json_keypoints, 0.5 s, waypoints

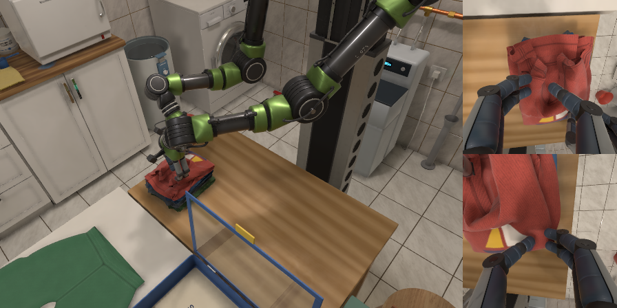R 470 -272 87, 8 13 -99, 4 -99 -12, 14, tips 0 -16 146, 12 15 147, -12 15 147. L 567 -183 114, 2 -7 -100, -15 -99 7, 25, tips 0 22 145, 12 -21 146, -12 -20 146. Base. Camera 955 486 909, -49 -52 -70, -68 73 -5
{"right": {"points": [460.3, -287.3, 205.8, 469.0, -255.1, 89.2, 470.4, -289.3, 85.0], "thumb": [0.0, -16.3, 145.8], "index": [11.5, 15.2, 146.7], "middle": [-11.5, 15.4, 146.8]}, "left": {"points": [564.4, -174.4, 234.2, 563.1, -205.0, 116.0, 570.0, -160.5, 113.0], "thumb": [0.0, 21.6, 144.9], "index": [11.5, -20.7, 146.1], "middle": [-11.5, -20.4, 146.4]}, "base": [0.0, 0.0, 0.000]}

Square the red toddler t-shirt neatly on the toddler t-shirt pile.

{"right": {"points": [460.3, -287.3, 205.3, 469.0, -254.8, 88.8, 470.4, -289.6, 84.5], "thumb": [0.0, -16.2, 145.9], "index": [11.5, 15.8, 146.7], "middle": [-11.5, 15.9, 146.8]}, "left": {"points": [568.0, -177.7, 219.8, 563.0, -206.7, 101.2, 571.3, -161.5, 98.7], "thumb": [0.0, 22.6, 145.2], "index": [11.5, -21.2, 146.2], "middle": [-11.5, -20.9, 146.5]}}
